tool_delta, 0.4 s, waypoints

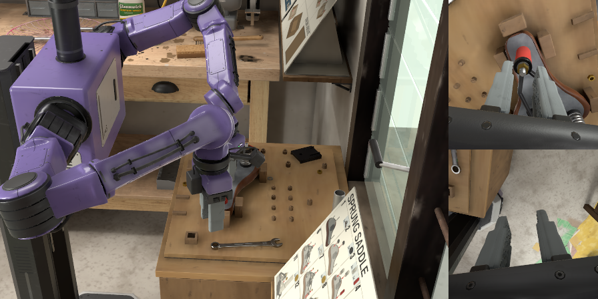R -19 756 954, 0 100 0, 36 0 -93, 34. L 4 859 1252, 0 100 0, -81 0 58, 27. Base. Camera 1793, 0 53 85, 100 -1 0

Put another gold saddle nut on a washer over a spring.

R500500500 L480575487500500512506 B500500500
